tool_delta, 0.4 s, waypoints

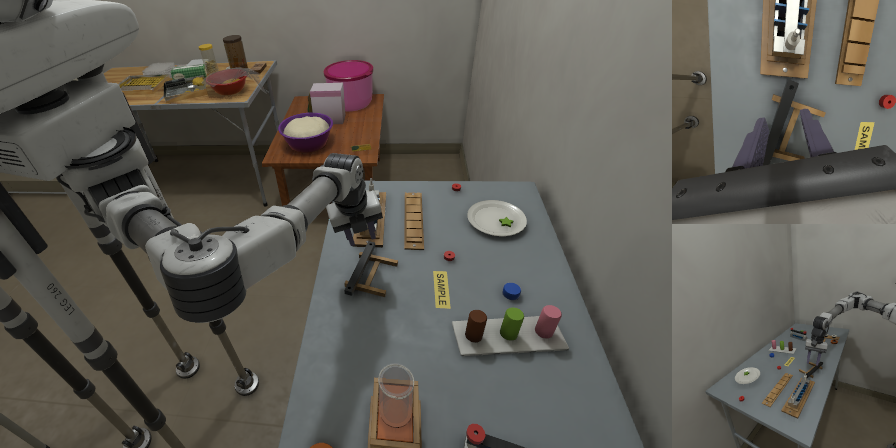R 6 644 699, 13 97 21, 97 -17 17, 40. Base. Camera 736, -6 65 76, 100 9 0

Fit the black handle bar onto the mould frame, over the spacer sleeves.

R473489501505503558500 B500500500
